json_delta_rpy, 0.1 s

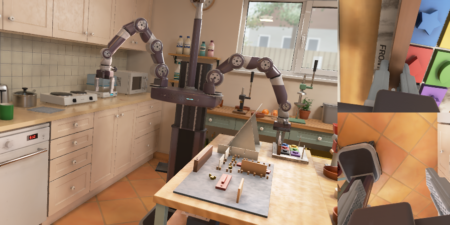R 323 -431 264, 0 0 -100, 0 -100 0, 94. L -18 617 65, -1 2 -100, -3 100 2, 17. Base. Camera 1843 592 486, -92 -35 -18, -37 92 10

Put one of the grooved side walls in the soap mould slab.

{"left": {"position": {"x": -0.2, "y": -2.7, "z": -0.3}, "rotation": {"roll": 0.0, "pitch": 0.0, "yaw": -0.1}, "grip": 0.00}}
